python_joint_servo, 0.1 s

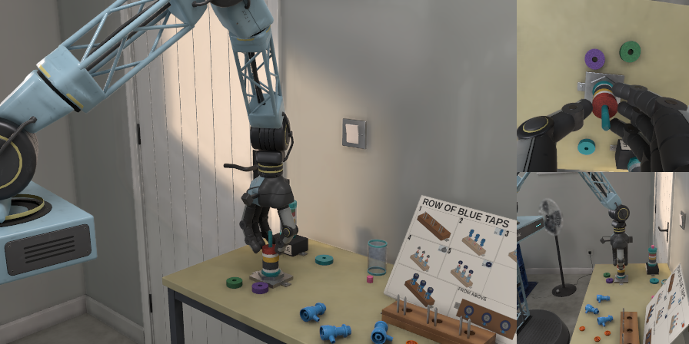R joints 21 49 31 108 -41 35 -63, 688 40 830, 0 2 -100, -17 98 2, 36, tips 0 -27 175, 30 21 177, 0 32 179, -30 21 177. Torso joints 523. Camera -224 -1079 1387, 60 76 -25, 78 -62 -2
arm.servo_j([0.365, 0.849, 0.549, 1.892, -0.722, 0.607, -1.100])
arm.gripper.move(0.036)
arm.move_thumb(0.000, -0.027, 0.175)
arm.move_index(0.030, 0.021, 0.177)
arm.move_middle(0.000, 0.032, 0.179)
arm.move_ring(-0.030, 0.021, 0.177)
torso.move(0.523)

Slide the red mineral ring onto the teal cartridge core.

arm.gripper.move(0.039)
arm.move_thumb(0.000, -0.030, 0.175)
arm.move_index(0.030, 0.025, 0.177)
arm.move_middle(0.000, 0.035, 0.179)
arm.move_ring(-0.030, 0.025, 0.177)
